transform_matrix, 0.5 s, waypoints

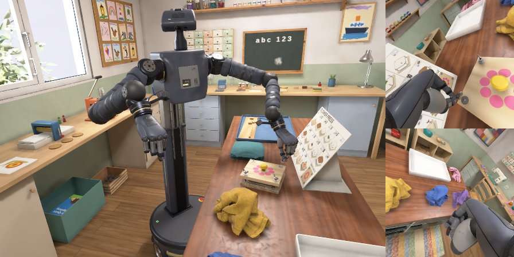R 578 -446 294, 0 -1 -100, 100 0 0, 0, tips 21 44 80, 17 48 125, 6 43 74, -10 40 66, -22 39 60. L 611 182 97, 7 -3 -100, -98 17 -7, 0, tips 16 -40 124, 17 -53 126, 7 -45 63, -10 -43 56, -22 -42 51. Base. Camera 1200 -746 629, -77 54 -34, 58 81 -5
right matrix: 0.000 1.000 -0.001 0.578 1.000 0.000 -0.005 -0.446 -0.005 -0.001 -1.000 0.294; gripper: 0.000; thumb: 0.021 0.044 0.080; index: 0.017 0.048 0.125; middle: 0.006 0.043 0.074; ring: -0.010 0.040 0.066; little: -0.022 0.039 0.060
left matrix: -0.170 -0.983 0.070 0.611 -0.985 0.168 -0.030 0.182 0.018 -0.074 -0.997 0.097; gripper: 0.000; thumb: 0.016 -0.040 0.124; index: 0.017 -0.053 0.126; middle: 0.007 -0.045 0.063; ring: -0.010 -0.043 0.056; little: -0.022 -0.042 0.051
base: 0.000 0.000 0.000

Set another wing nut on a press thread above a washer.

right matrix: 0.000 1.000 -0.001 0.578 1.000 0.000 -0.006 -0.445 -0.006 -0.001 -1.000 0.294; middle: 0.006 0.044 0.074; ring: -0.010 0.040 0.067
left matrix: -0.170 -0.981 0.091 0.607 -0.985 0.170 -0.012 0.179 -0.004 -0.091 -0.996 0.090; thumb: 0.018 -0.051 0.120; index: 0.019 -0.041 0.121
